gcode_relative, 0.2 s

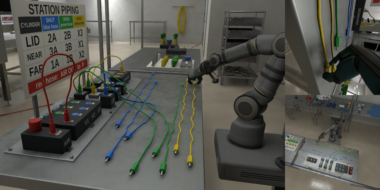R 283 -288 7, -4 -70 -71, 100 0 -6, 11, tips 13 23 104, 13 56 105, 5 36 62. Base. Camera 293 1011 357, 19 -93 -31, -98 -20 0

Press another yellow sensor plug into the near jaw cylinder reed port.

G91 G1 X-0.1 Y-0.8 Z-2.2 A0.0 B0.0 C0.0 S10.9
